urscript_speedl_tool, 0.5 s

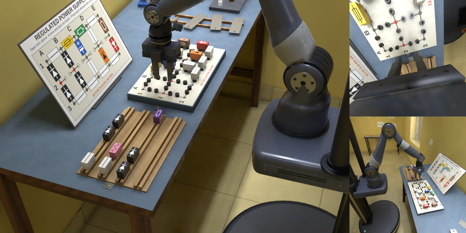R -70 817 1233, 0 100 1, 93 0 -37, 36. Base. Camera 909, -3 62 78, 100 4 0

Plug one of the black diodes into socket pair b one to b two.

speedl(in_tool([-0.207, -0.104, 0.001, 0.00, 0.00, 0.00]), a=5)
rq_move(172)
set_base([0.000, 0.000, 0.000])
